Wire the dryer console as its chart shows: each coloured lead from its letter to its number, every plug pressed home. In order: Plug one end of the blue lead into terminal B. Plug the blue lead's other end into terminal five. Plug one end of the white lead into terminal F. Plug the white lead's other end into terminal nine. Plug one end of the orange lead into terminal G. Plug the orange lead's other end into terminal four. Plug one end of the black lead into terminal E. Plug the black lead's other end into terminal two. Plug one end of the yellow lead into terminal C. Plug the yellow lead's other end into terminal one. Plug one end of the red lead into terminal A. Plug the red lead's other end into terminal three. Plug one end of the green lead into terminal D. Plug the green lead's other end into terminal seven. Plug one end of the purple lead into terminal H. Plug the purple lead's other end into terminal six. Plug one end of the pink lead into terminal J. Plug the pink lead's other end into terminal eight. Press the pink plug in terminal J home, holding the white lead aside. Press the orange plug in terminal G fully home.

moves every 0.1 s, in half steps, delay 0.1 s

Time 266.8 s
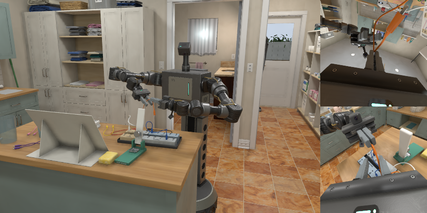C514 R484597643554549432423496436036e414561745 L486585640415486551449500414003e608603622

R536538447486500502500
R526524465
R515512480
hold
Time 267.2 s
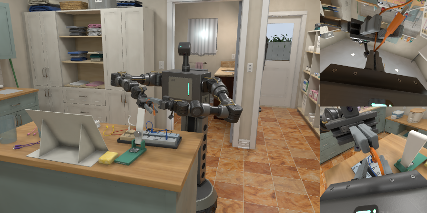C514 R491605633554542427424488437035e419569736 L486585640415486551449500414003e609603622

hold
R500500500
R502500499
hold
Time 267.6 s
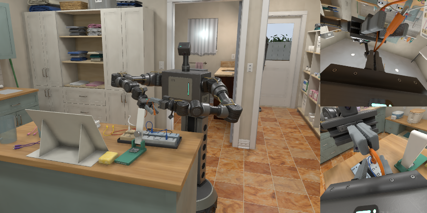C514 R492606632554542427423488437035e420570735 L485585640415486551449500414003e609603622

hold
hold
R500500500500500500464
R500500500
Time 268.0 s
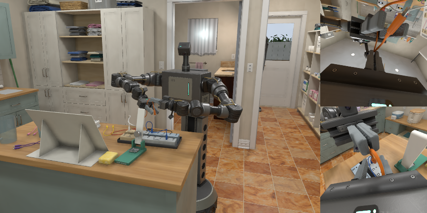C514 R492606632554542427423488437035e420570735 L486585640415486551449500414003e609603622

hold
hold
hold
hold
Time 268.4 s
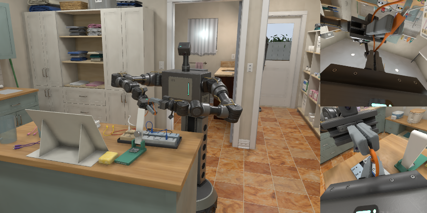C514 R492606632554542427423488437011e420570735 L486585640415486551449500414003e609603622

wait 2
L500500500500500500540
L500500500500500500540
L500500500500500500540
L500500500500500500540
L500500500500500500540
L501500502500500500537
hold
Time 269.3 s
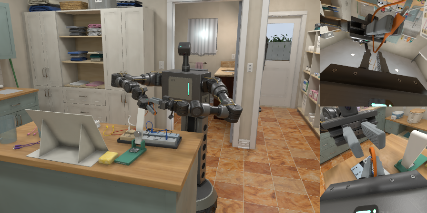C514 R492606632554542427423488437010e420570735 L485585640415486551449500414027e608603622

hold
hold
L503500497
R501500502 L512500493
